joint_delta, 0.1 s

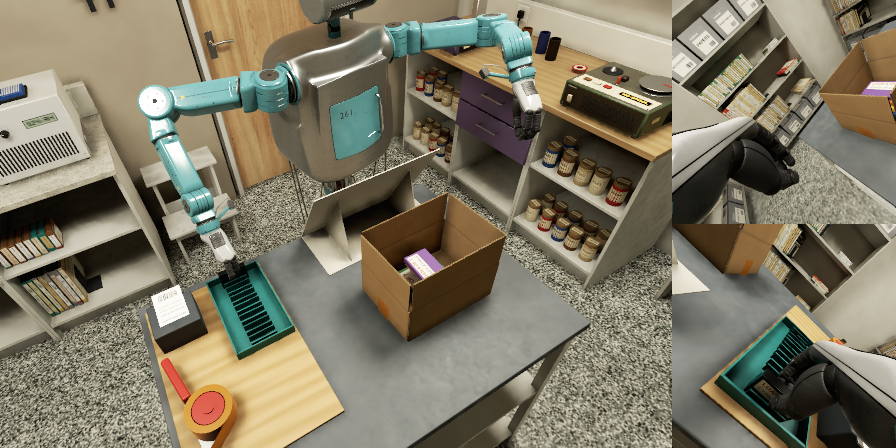R joints 84 122 -127 113 60 -10 18, 199 -555 63, 0 0 -100, 99 -16 0, 10, tips 15 36 124, 21 61 125, 4 60 126. L joints 98 52 -83 99 76 -62 27, 558 212 332, 8 -4 -100, -91 40 -9, 6, tips 15 -36 124, 21 -57 125, 4 -57 125. Torso joints 408. Base. Camera 1036 -762 972, -59 42 -69, 63 77 -7

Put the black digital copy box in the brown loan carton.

R432510571528537498492490t501515495i499491497m500493497 L500501500500501501499500t500500500i500500500m500500500 B500500500
